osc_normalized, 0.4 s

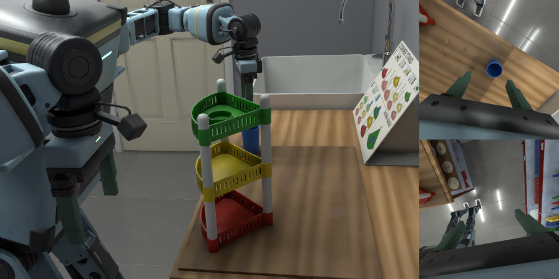R 268 -373 327, 0 0 -100, 0 -100 0, 110. L 385 448 195, -1 0 -100, -26 97 0, 77. Base. Camera 551 -901 676, -19 89 -41, 98 18 -7

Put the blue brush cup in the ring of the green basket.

[0.000, 0.000, 0.000, 0.000, 0.000, 0.000, -1.00, 0.013, 0.120, -0.443, 0.000, 0.000, 0.000, -0.39, 0.000, 0.000, 0.000]
